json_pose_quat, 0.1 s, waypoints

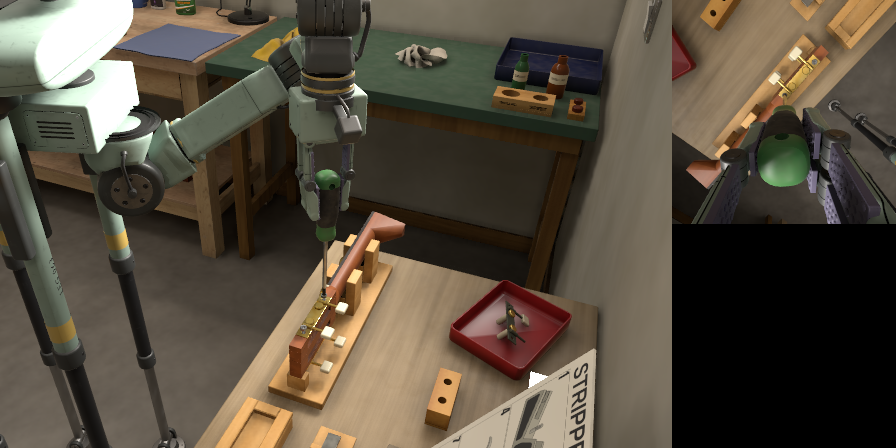R 588 -229 274, 1 -4 -100, -92 -38 1, 31. Base. Camera 626 -892 689, -3 82 -57, 100 6 3
{"arm": {"position": [0.588, -0.229, 0.274], "rotation": [0.015, 0.832, -0.554, 0.015], "gripper": 0.031}, "base": [0.000, 0.000, 0.000]}

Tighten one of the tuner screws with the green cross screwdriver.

{"arm": {"position": [0.588, -0.231, 0.272], "rotation": [0.003, 0.486, -0.874, 0.018], "gripper": 0.022}}
